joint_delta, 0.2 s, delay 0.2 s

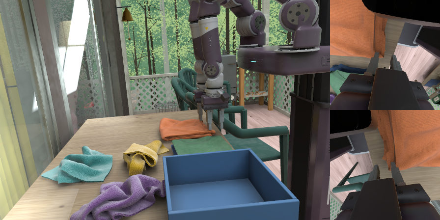R joints -25 41 41 105 1 -7 -69, 306 -77 38, 0 0 -100, 100 4 0, 35. L joints -29 38 44 103 3 -5 -62, 297 56 39, 0 0 -100, -100 -2 0, 35. Torso joints 799. Base. Camera 531 999 373, -4 -97 -26, -100 6 -8

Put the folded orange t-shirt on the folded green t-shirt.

R497437485550504531499500 L499450473553520528480500
